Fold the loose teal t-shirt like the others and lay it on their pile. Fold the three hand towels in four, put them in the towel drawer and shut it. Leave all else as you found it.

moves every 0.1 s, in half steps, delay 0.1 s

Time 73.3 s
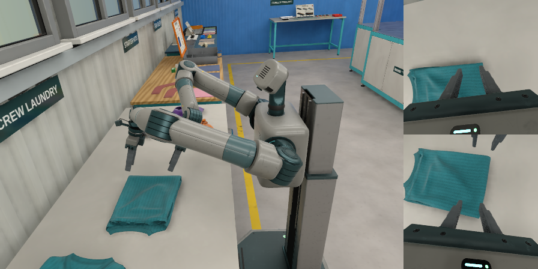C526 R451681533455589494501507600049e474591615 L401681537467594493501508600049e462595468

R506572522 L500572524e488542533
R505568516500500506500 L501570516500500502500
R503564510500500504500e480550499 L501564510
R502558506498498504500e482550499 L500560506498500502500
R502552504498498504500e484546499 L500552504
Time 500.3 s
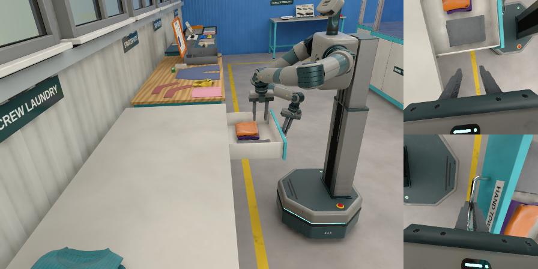C526 R626731701473596502404473503012e593652765 L570667624501599514600500496050e605581539

R484500501
R468500502498502500500
R454500503498502502500
R448500502498502504500
R446500502
R444500502498502506500
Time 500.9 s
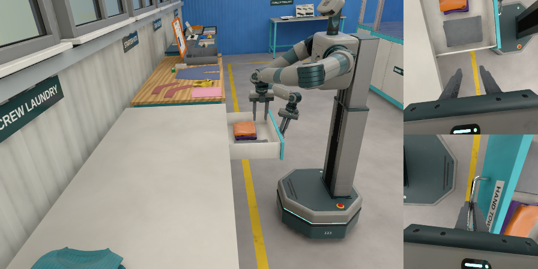C526 R620731701474597501404474503012e591648768 L570667624501599514600500496050e605581539

R442500502
R442500502498502506500
R438500503498502506500
R436500503
R434500503500502506500
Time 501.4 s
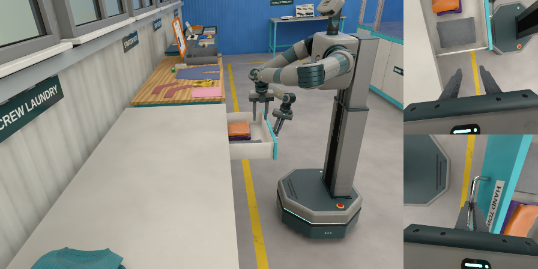C526 R609731701471596501404471503012e589643772 L570667624501599514600500496050e605581539

R432500503500502506500
R430500503501502508500
R428500503
R426500503498502506500
R426500503498502506500
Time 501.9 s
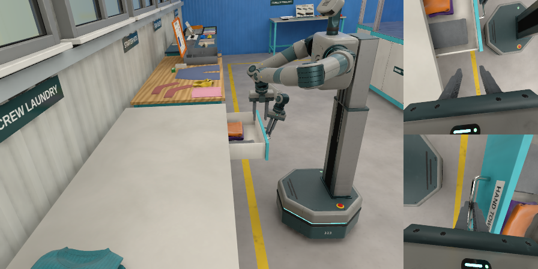C526 R596731702469595501405469503012e587637775 L570667624501599514600500496050e605581539

R426500503498502506500
R426500503500502506500
R426500503500502506500
R426500505500504506500
R426500505499504508500
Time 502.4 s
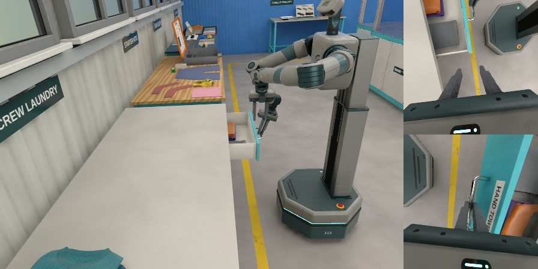C526 R582731702466594501406466503012e585633776 L570667624500599514600500496050e605581539

R428500505
R430500505498502506500
R434500505500502506500
R436500505500502506500
R438500505500502506500
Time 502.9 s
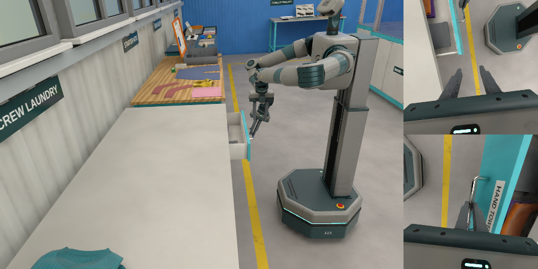C526 R568731703463593500407463503012e584630777 L570667624500599514600500496050e605581539

R440500504
R442500504500502506500
R446500504
R448500504
R450500504500502504500
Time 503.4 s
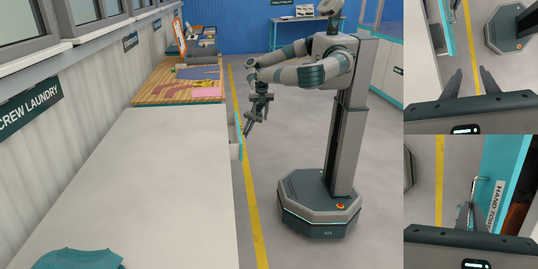C526 R557731703461592500408461503012e583628777 L570667624501599514600500496050e605581539

R450500504
R450500504500502506500
R460500505
R474500504
hold
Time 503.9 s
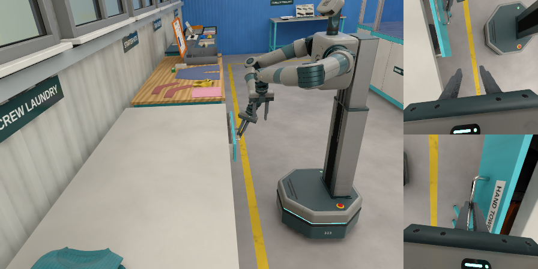C526 R547731703459591501409459503012e583627776 L570667624501599514600500496050e605581539

L502498502
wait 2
R498500502
R494500502
R490500503500504502500
R488500503
